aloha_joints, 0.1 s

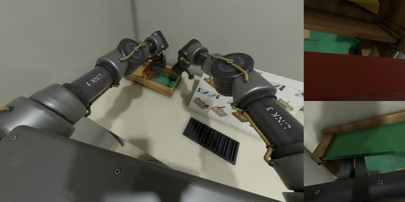R joints 87 -13 -122 29 -49 20 73, 728 20 45, 29 22 -93, -92 32 -21, 6. L joints 87 -7 -131 20 -51 36 33, 748 114 44, 20 -17 -97, 95 -21 23, 3. Torso joints 757. Head 15 55. Camera 121 18 592, 56 15 -82, 26 -97 0
[1.514, -0.116, -2.285, 0.354, -0.895, 0.632, 0.569, 0.02, 1.522, -0.232, -2.126, 0.504, -0.850, 0.352, 1.277, 0.05, 0.757, 0.258, 0.958]

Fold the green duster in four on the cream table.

[1.501, -0.136, -2.333, 0.318, -0.865, 0.668, 0.595, 0.18, 1.513, -0.243, -2.141, 0.476, -0.843, 0.362, 1.274, 0.18, 0.758, 0.258, 0.958]
